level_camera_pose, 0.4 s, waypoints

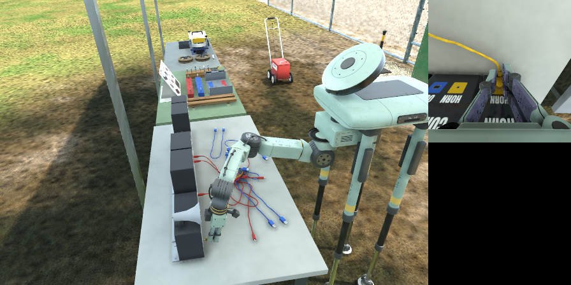R -71 925 772, -21 98 -3, 14 0 -99, 12. Base. Camera 1808, -4 53 85, 100 7 0
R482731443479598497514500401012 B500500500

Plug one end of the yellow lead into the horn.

R478731442476597497514500401000
